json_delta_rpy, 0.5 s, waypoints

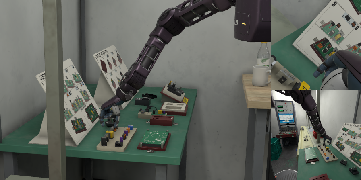R 482 -362 69, 0 0 -100, 94 -33 0, 23, tips 13 15 105, 13 64 106, 5 37 63, -8 34 56, -18 32 50. Base. Camera 642 1290 579, -15 -96 -22, -99 15 1

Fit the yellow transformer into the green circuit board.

{"arm": {"position": {"x": -0.3, "y": -2.0, "z": -20.0}, "rotation": {"roll": 0.2, "pitch": 0.1, "yaw": 0.5}, "thumb": {"thumb_x": 0.1, "thumb_y": -0.1, "thumb_z": 0.0}, "index": {"index_x": 0.3, "index_y": 0.2, "index_z": -0.4}, "middle": {"middle_x": -0.1, "middle_y": 0.0, "middle_z": 0.1}, "ring": {"ring_x": 0.0, "ring_y": 0.1, "ring_z": 0.0}, "little": {"little_x": 0.1, "little_y": 0.0, "little_z": 0.0}}, "base": {"forward": 0.0, "left": 0.2, "turn_left": 0.0}}
